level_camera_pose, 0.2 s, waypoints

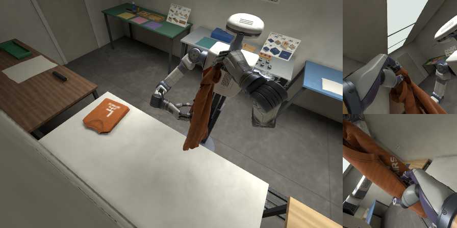R 164 662 578, 99 0 16, 16 0 -99, 46, tips 15 16 124, 21 76 125, 4 77 125, -12 78 122, -27 80 109. L 210 321 512, -33 61 72, 26 79 -55, 0, tips 15 -44 122, 22 -57 126, 5 -57 126, -12 -49 121, -27 -51 109. Base. Camera 1183, 5 77 63, 100 -7 0
R541666395599500516516500401046t500500500i500500500m500500500r500500500l500500500 L552580378467561572526579445000t500500500i500500500m500500500r500500500l500500500 B500500500

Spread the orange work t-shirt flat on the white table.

R541666395599500516516500401038t500504500i500496500m500495500r500495500l500496500 Lt504469482i497525489m500513493
